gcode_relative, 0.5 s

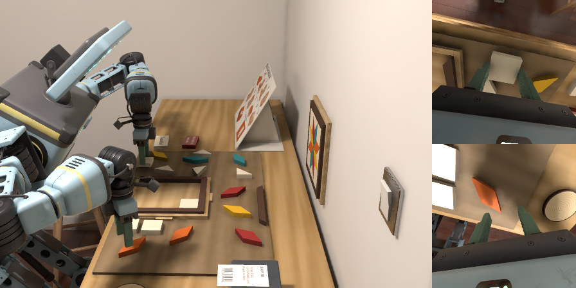R 369 -343 900, 1 0 -100, 47 -88 0, 52. L 352 200 873, -1 0 -100, 7 100 0, 54. Base. Camera 594 -1408 1600, 1 92 -39, 100 -1 -1

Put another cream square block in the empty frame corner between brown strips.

T2 G91 G1 X60.2 Y-55.2 Z19.7 A-0.1 B0.0 C0.5 S46.5
